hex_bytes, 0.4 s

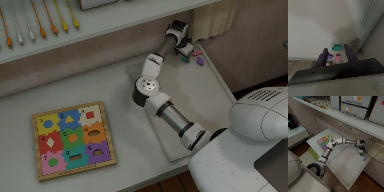R 185 1367 1150, 15 98 16, -70 -1 72, 52. Base. Camera 1426, 0 83 56, 100 -1 0

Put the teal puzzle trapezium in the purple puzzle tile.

6EF7D28C98057D27B9878800800800
